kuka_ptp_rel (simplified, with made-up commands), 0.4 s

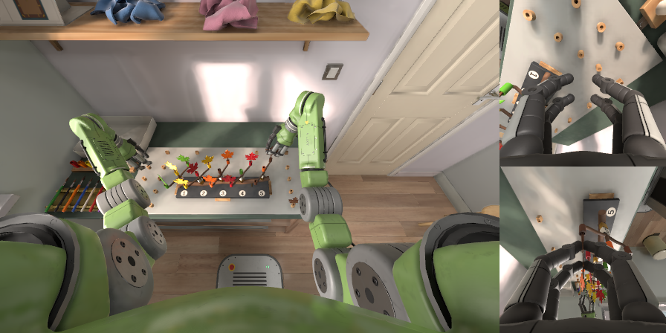R joints -1 7 58 53 138 156 -54, 557 -95 1055, 0 38 -93, -100 0 0, 0, tips 18 -6 146, 18 7 146, -18 7 146, -18 -6 146. L joints 38 30 29 46 143 134 -49, 549 496 983, 12 -17 -98, 81 59 0, 27, tips 19 21 147, 18 -22 147, -18 -21 147, -18 21 147. Torso joints 795. Base. Head 0 57. Camera 105 2 1629, 54 0 -84, 0 -100 0

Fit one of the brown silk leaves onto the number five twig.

R: PTP_REL {A1 -1.17, A2 0.17, A3 -1.24, A4 0.26, A5 -0.90, A6 -1.57, A7 1.26}
L: PTP_REL {A1 -0.04, A2 0.03, A3 -0.02, A4 -0.01, A5 0.00, A6 -0.02, A7 0.05}
L: GRIP(27.4)
